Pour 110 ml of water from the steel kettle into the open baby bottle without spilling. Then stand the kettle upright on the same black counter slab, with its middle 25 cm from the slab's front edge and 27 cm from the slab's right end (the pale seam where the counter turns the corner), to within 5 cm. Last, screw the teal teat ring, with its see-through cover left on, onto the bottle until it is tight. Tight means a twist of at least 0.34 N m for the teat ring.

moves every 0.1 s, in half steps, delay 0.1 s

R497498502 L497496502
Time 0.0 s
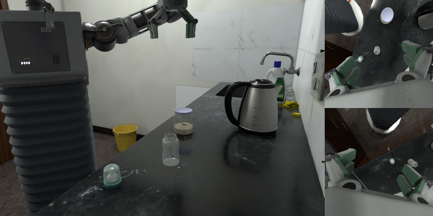C516 R417490393501600500595500531112e317449386 L511498435500600500595500531112e515462533

R502502503502502499500 L498500504
R509508506504502495477 L500504507503502500460
R523520508509506491500 L503510510507504500460
R538532512514510488500 L505518514512504499460e495482493
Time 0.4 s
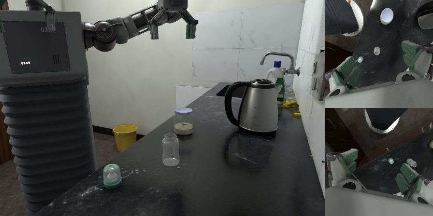C516 R418492394503600502595497530098e317449386 L512499435500600502595500530108e515463533

R556548517519514482500 L509528520515506497460e487464495
R572562522524518475500 L514536527520508498473e487464489
R583570527529520472500 L516544533525512497500e494474482
R588574528534524471500 L521552537529514496500e491464474
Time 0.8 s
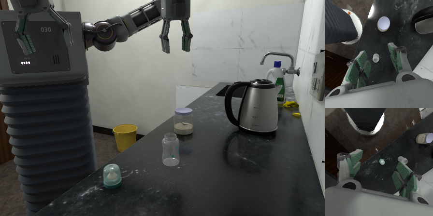C516 R432503397517597516596480517089e321457382 L515506439501599514597495525058e513457532

R591574528535526470500 L527556538532514497500e490460465
R591574528535530470500 L533558536533512498500e502476457
R588572528535532470500 L539558534533512498500e503478449
R588568528538534471500 L544556530533514498500e498468438
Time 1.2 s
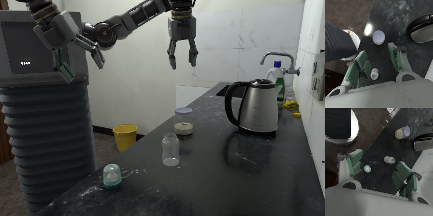C516 R452520402540585533591460491089e327472378 L521519447505593537599490513058e512451526

R583568524539536472500 L546552526532514500500e503480432
R579566522540538474500 L551550523532512500500e513500432
R573560520539538475500 L555546520530510501500e517512431
R566560517537538476500 L559546517528510502500e517516427
